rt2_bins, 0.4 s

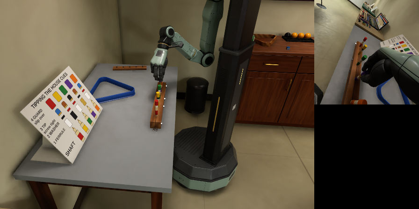R 163 363 147, 0 0 -100, -26 97 0, 10, tips 20 41 148, 30 69 150, 8 69 149, -14 52 68. Base. Camera -603 1313 767, 53 -64 -55, -77 -64 1

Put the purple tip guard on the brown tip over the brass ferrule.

0 128 128 122 128 128 128 255 128 128 128 128 128 128 128 128 128 128 128 128 128 128 128
